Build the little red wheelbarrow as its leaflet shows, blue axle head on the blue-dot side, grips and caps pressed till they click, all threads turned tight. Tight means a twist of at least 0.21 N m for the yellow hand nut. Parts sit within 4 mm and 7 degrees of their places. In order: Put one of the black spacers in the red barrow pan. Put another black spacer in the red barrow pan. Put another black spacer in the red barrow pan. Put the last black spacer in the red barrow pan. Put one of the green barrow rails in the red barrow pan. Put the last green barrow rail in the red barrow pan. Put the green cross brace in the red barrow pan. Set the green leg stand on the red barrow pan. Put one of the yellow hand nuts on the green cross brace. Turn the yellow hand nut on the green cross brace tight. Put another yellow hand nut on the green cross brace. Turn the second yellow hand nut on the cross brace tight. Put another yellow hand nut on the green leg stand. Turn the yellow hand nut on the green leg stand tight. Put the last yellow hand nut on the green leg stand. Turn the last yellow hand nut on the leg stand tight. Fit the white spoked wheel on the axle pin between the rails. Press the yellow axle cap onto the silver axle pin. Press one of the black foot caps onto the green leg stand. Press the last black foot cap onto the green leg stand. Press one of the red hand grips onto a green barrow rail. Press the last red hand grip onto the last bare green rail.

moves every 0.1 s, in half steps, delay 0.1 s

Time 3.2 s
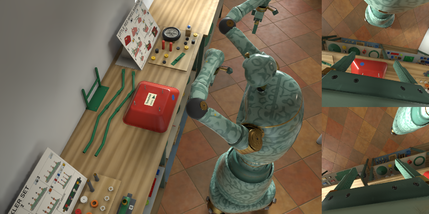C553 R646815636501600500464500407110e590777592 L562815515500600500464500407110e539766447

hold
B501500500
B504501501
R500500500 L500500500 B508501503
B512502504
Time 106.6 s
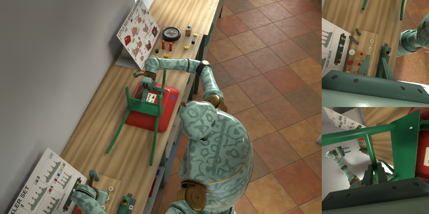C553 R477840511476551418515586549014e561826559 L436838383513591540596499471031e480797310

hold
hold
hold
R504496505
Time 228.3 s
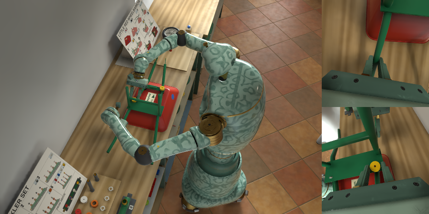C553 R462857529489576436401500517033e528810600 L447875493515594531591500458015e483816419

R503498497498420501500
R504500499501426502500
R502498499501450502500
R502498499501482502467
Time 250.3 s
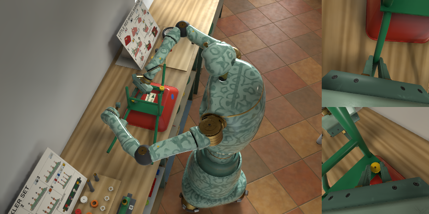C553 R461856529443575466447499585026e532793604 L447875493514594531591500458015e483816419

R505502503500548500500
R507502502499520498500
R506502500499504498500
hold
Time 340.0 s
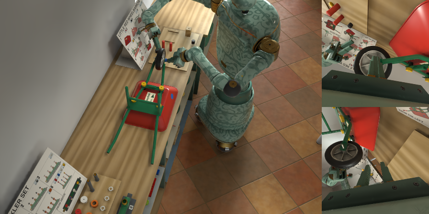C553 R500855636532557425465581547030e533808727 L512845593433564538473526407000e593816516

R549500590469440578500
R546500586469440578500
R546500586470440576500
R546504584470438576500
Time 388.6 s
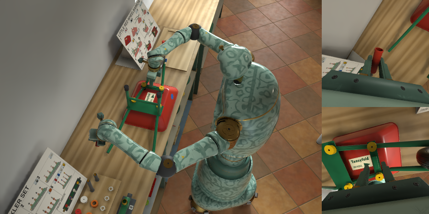C553 R488849555490599503528500596035e549794600 L423838445462588527592539502020e507801396

L492622494478528519500
L500626500482524516500
L502626501481522514500
L504622505484520511500
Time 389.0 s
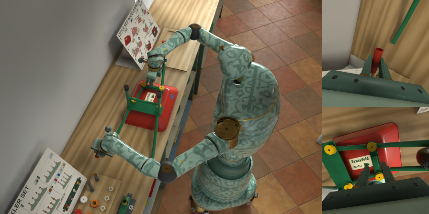C553 R488849555490599503528500596035e549794600 L422865444456587521585548478020e508812395

L505612511488514510500
L506590513493508506500
L506564513
L505536509
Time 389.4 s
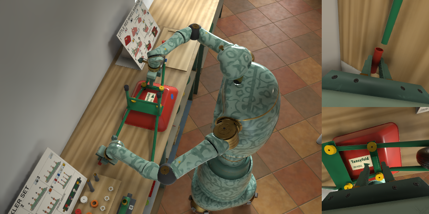C553 R488849555490599503528500596035e549794600 L423884446454587520581550469020e508820398

L504516505
L503502503
hold
hold
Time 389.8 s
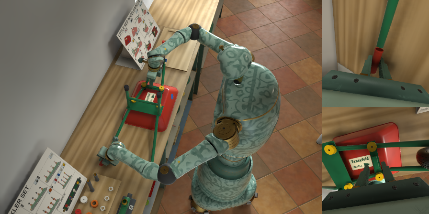C553 R488849555490599503528500596035e549794600 L423886447454587520581550469020e508821399

hold
R502520501 L505496509
R504538501 L509496516
R504542501 L510496518
R502532499498500501500 L508496514
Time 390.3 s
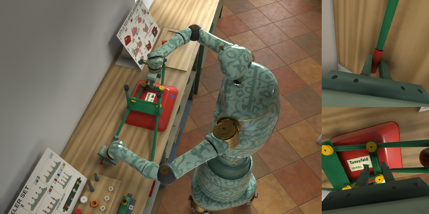C553 R488855555490599503528500596035e549797600 L424886449454587520581550469020e508821399

R500518500 L505498509
R500506500500500500465
hold
hold
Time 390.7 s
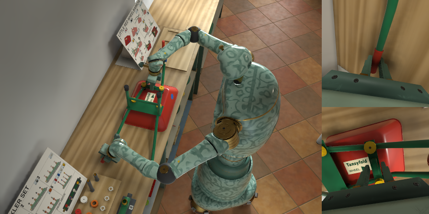C553 R488858555490599503528500596015e549799600 L425886450454587520581550469020e508821399

hold
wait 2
L507496510
L513496521
L513496530
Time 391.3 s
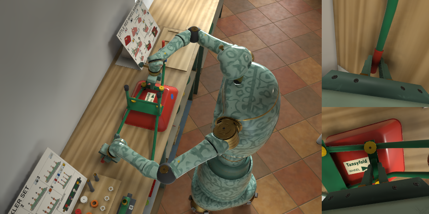C553 R488858555490599503528500596015e549799600 L426886452454587520581550469020e508821400

L513496530
L514494527
L514496525
L509496516
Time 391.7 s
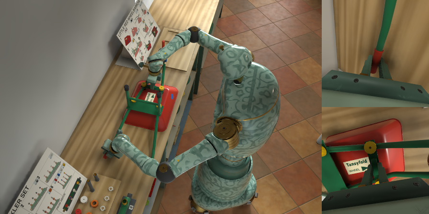C553 R488858555490599503528500596015e549799600 L428885458454587520581550469020e507821401

L504498505
hold
hold
L505498509
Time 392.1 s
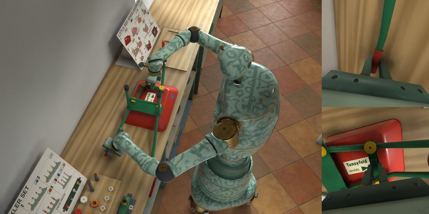C553 R488858555490600503528500596015e549799600 L429885459454587520581550469020e507821401

L509496516
L510496518
L508498514
L510496518
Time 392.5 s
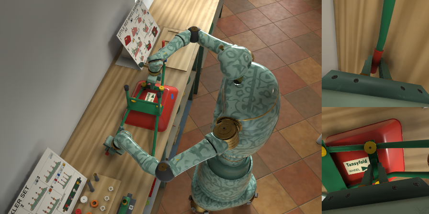C553 R488858555490600503528500596015e549799600 L430885461454587519581550469020e506821402

L513496523
hold
hold
hold
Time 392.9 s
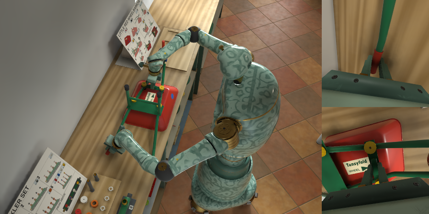C553 R488858556491600504528499596015e549799600 L431884462454587519581550470020e506821402

L505498509
L501498502
L498500494
L495500491502500499500
L495500489
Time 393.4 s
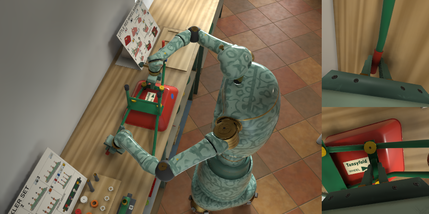C553 R488858556491600503528500596015e549799600 L431884462454587520581550469020e506821402

hold
hold
hold
R502498499500500500519 L499500496
L500498500500498500512
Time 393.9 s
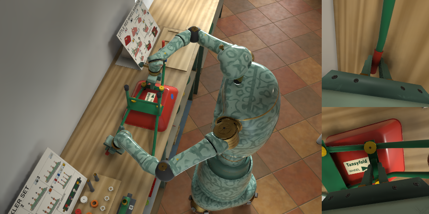C553 R488858555490599503528500596018e549799600 L430884462455587520581550469020e506821402

hold
hold
hold
hold
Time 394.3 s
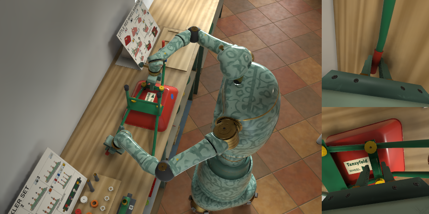C553 R488858555490600503528500596034e549799600 L430884462455587520581550469020e506821402

hold
R500494500 L502500499
R502462499
R499426504 L506492498
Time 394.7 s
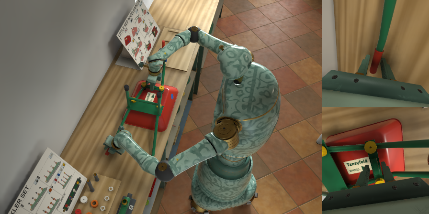C553 R488857555491600503528500596034e549797600 L430885462454587520581550470032e506821402

R488410531502502501500 L521462492
R474420560503504503500 L537426485
R461446587504508505500 L537396485503496497500
R456474605504508507500 L530380489506490492500
